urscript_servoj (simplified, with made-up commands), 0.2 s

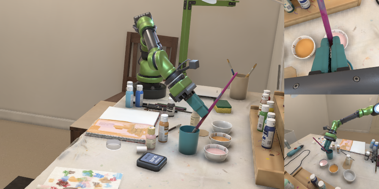R joints 43 54 26 60 15 60 79, 614 -182 148, 60 45 -66, 61 -79 2, 8. Camera 1406 -894 527, -81 49 -30, 50 86 5
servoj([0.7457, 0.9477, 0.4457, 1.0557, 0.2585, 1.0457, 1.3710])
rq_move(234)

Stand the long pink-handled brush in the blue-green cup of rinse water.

servoj([0.7583, 0.9576, 0.4616, 1.0700, 0.2537, 1.0247, 1.3680])
rq_move(240)
